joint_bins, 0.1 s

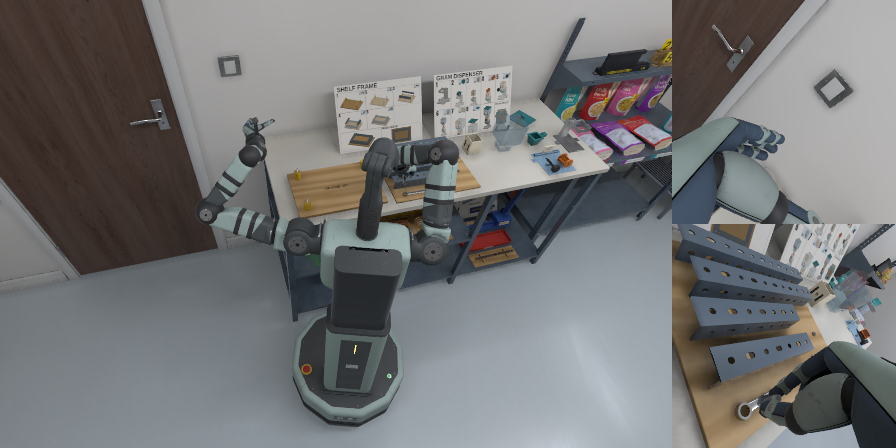R joints 147 5 42 111 65 -15 42, 492 -159 922, 1 -1 -100, 70 -71 1, 0, tips 13 31 105, 13 47 106, 6 37 57, -8 35 51. L joints 159 83 79 125 85 21 61, 463 398 1181, 93 -38 -4, -34 -88 34, 81, tips 13 10 103, 18 -89 104, 3 -89 105, -11 -90 102. Torso joints 599. Base. Camera -731 86 2081, 64 1 -77, 7 -100 4

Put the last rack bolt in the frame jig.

133 143 122 136 118 139 104 0 128 128 128 128 128 128 128 128 128 128 128 128 128 128 128 128 128 128 128 255 128 128 128 128 128 128 128 128 128 128 128 128 128 128 128 128
